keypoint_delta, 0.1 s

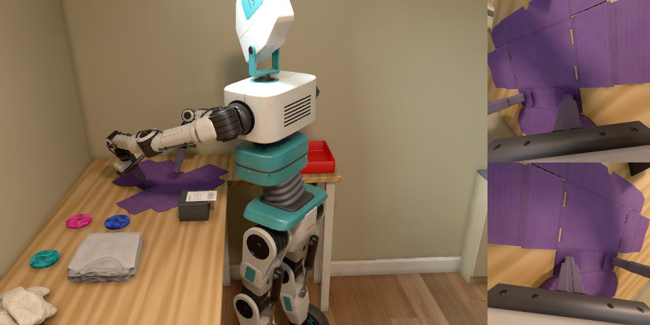R -342 851 1838, -28 91 -30, -63 -40 -66, 0. L -463 853 1715, 28 91 30, -63 40 -66, 0. Base. Camera 873, -1 41 91, 100 4 0

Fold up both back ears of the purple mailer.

R498506498503501504497498498 L501504501502500499502500499
